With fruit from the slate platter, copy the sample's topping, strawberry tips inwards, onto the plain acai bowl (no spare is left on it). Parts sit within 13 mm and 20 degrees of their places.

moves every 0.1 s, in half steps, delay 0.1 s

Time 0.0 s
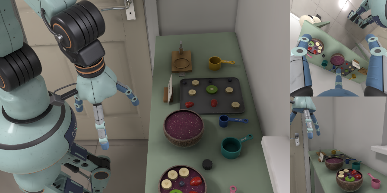C546 R463636365499600501494499600142t500418647i571541647m429541647e403538417

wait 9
R502500503t500501500i499500500m501500500
R513500518t500512500i490494500m510494500
R529500536499502498500
R549500557499516498500t500511500i491495500m509495500
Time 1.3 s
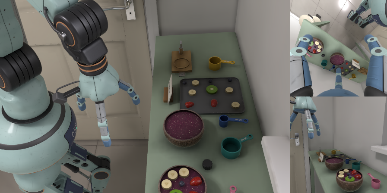C546 R466636368500600500495500600129t500427647i563536647m437536647e403538417

R561500573500530500500t500507499i491495499m509495499
R568500580502536499500t500506500i491495500m509495500
R569500582502536499500t500505500i491495500m509495500
R569500582502538499500t500506500i490494500m510494500
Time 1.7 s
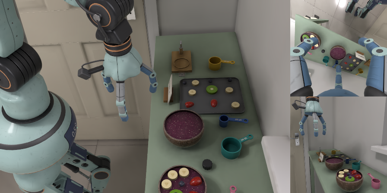C546 R480636385499600499519501598108t500436647i553531647m447531647e406539416

R569500582502538499500t500507500i490494500m510494500
R568500580502536499500t500508500i490494500m510494500
R568502580502536499500t500508500i490494499m510494499
R567508578503538498500t500508500i490494495m510494495
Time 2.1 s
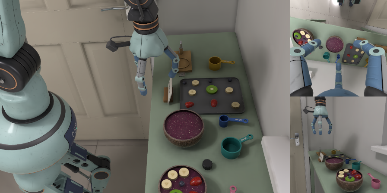C546 R495636402499600499545501589085t500444647i542524647m458524647e415541416

R568518580503538498500t500508500i490494491m510494491
R563536576502538499500t500508500i489494487m511494487
R559554569502538499500t500511495i490494490m510494490
R549570557502536499500t500512491i490495494m510495494
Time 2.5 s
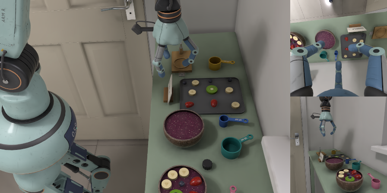C546 R509643419499600499568501573057t500455646i528516635m472516635e428546418

R540584546501536497500t500512489i492495498m508495498
R531594535501538497500t500513490i495497499m505497499
R523602526502538499500t500510494i497498500m503498500
R517604516502538499500t500507497
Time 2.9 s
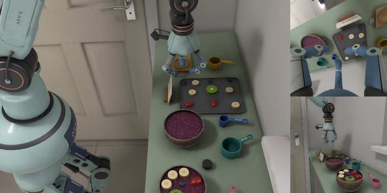C546 R516663427499600499586501551035t500471634i521512633m479512633e442553421

R510602508502536499500t500505499
R503586505502536499500t500502501
R501566502501534497500t500497501i494497497m506497497
R500534500499520498500t500502500i499500500m501500500
